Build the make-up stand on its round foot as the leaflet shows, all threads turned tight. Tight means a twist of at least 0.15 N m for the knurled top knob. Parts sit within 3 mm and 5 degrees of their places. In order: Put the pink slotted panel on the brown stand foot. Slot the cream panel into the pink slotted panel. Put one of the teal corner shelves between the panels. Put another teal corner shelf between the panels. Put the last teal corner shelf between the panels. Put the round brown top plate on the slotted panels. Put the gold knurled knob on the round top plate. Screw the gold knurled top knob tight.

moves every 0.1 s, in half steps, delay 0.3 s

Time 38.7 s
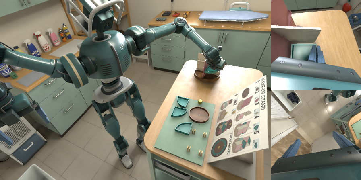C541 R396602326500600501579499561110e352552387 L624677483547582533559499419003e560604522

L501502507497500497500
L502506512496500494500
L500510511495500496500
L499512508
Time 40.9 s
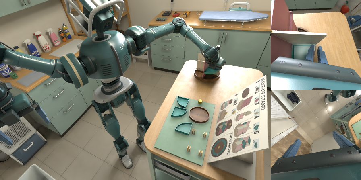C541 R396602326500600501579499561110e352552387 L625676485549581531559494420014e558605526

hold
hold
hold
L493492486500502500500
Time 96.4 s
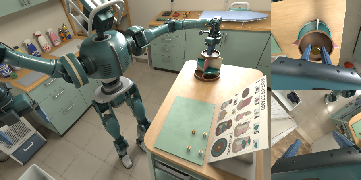C541 R396602326500600501579499561110e352552387 L612654501501600499576500565032e548610540

hold
hold
L500500500500524500500
L500500500500568500500
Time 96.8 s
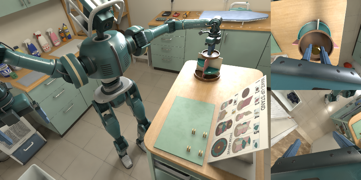C541 R396602326500600501579499561110e352552387 L612654501501600499576500565027e548610540

L500500500500598500500
L500500500500606500500e501502498
L500500500500606500500
L500500500500608500500
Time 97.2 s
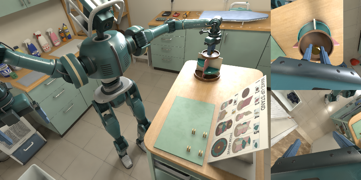C541 R396602326500600501579499561110e352552387 L612654501501600499593500536027e548609540

L500500500500608500500
L500500500501606498500e501506498
L500500500501608498500
L500500500500608500500
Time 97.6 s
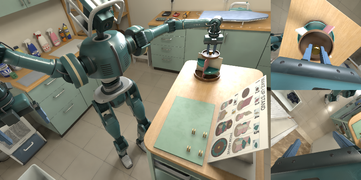C541 R396602326500600501579499561110e352552387 L612654501500600499594500466027e548609539

L500500500500606500500
L500500500500606500500
L500500500500608500500
L500500500500608500500e498506499
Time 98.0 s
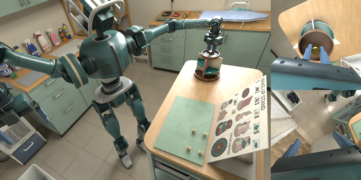C541 R396602326500600501579499561110e352552387 L612654501500600499539499408027e548609539

L500500500500608500500
L499500502500608500500
L499500502500606500500
L500500500500606500500
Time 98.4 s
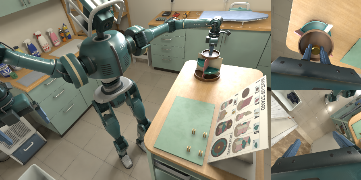C541 R396602326500600501579499561110e352552387 L612654501500600500459500409027e548609539

L500502500500608500500e497502501
L500502500500608500500
L500500500500606500500
L500500500500606500500
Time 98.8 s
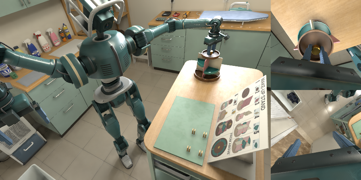C541 R396602326500600501579499561110e352552387 L612654501500600500405500468027e548609539

L500502500500608500500e498506499
L500502500500608500500
L500502500500608500500
L500502500500606500500
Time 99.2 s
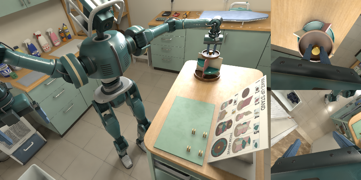C541 R396602326500600501579499561110e352552387 L612654501501600500412501548027e548608540

L500502500500606500500
L500502500500608500500e501506498
L500502500500584500500
L500502500500538500500
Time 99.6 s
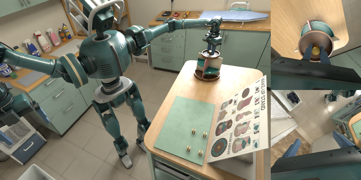C541 R396602326500600501579499561110e352551387 L612654501501600499475501597027e548609540

hold
L500502500500500500500
hold
L500502500500500500510
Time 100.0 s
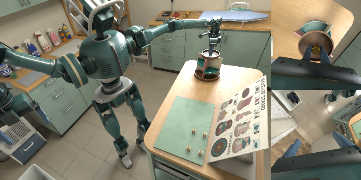C541 R396602326500600501579499561110e352552387 L612654501501600499533500594027e548609540

L500502500500500500506
hold
hold
L500498500500474500500
L500498500500432500500
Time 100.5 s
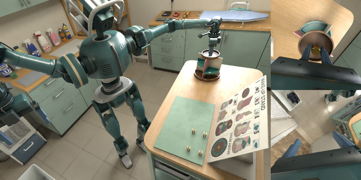C541 R396602326500600501579499561110e352552387 L612655501501600499533500594033e548609540

L500500500500404500500
L500500500498394499500
L500500500498392499500
L500500500500392500500e502506496
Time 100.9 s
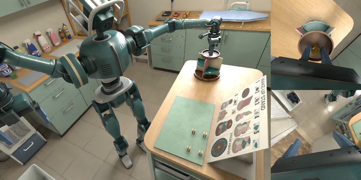C541 R396602326500600501579499561110e352552387 L612654501501600500509500600033e548609540

L500500500500392500500
L502500501498394499500
L500500500498394499500
L500500500500392500500
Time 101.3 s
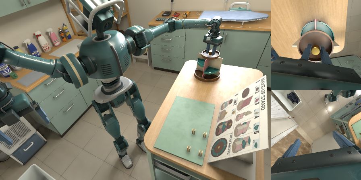C541 R396602326500600501579499561110e352552387 L612655501501600500434501575033e548609540

L500500500500392500500e502506496
L500500500500394500500
L500500500498394499500
L500500500498394499500
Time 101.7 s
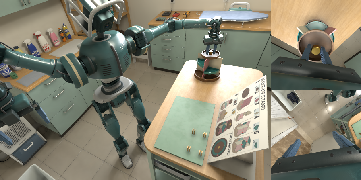C541 R396602326500600501579499561110e352552387 L612655501501600500400501502033e548609540

L500500500500392500500
L500500500500392500500
L500500500500394500500e498506499
L500500500500394500500
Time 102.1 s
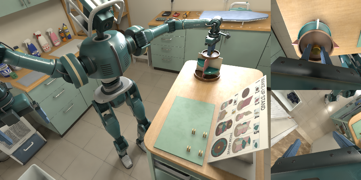C541 R396602326500600501579499561110e352552387 L612655501500600499430500428033e548609540

L500500500500392500500
L500500500500392500500
L500500500500394500500
L500500500500394500500e501504498
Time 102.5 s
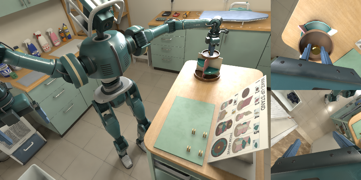C541 R396602326500600501579499561110e352552387 L612654501500600499505499400033e548610539

L500500500498392499500
L500500500498392499500
L500500500500394500500
L501500498500394500500e501502498
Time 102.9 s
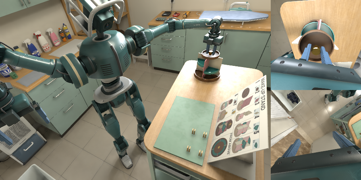C541 R396602326500600501579499561110e352552387 L612655501500600500577500436033e548609539

L500500500500392500500
L500500500500392500500
L500500500500418500500
L500500500500462500500
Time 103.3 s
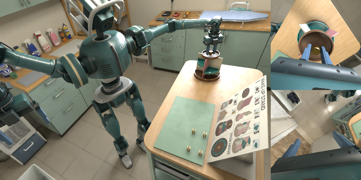C541 R396602326500600501579499561110e352552387 L612655501501600499599499512033e548610540

hold
hold
L500500500500500500468
hold
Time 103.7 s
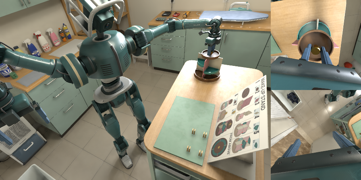C541 R396602326500600501579499561110e352552387 L612655501501600500576500565033e548609540

hold
hold
L500500500500526500500
L500500500500568500500e498508499
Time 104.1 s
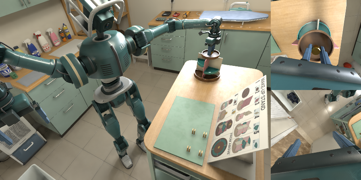C541 R396602326500600501579499561110e352552387 L612655501501600500576500565027e548609540

L500500500500596500500
L500500500499606502500
L500500500500608500500
L498500499500608500500
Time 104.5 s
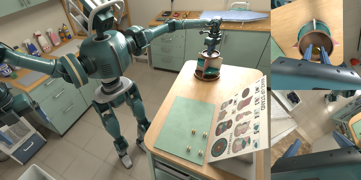C541 R396602326500600501579499561110e352552387 L612655501501600500589499545027e548610540

L498500499502608501500e501504498
L500500500502606501500
L499500502500606500500
L499500502500608500500
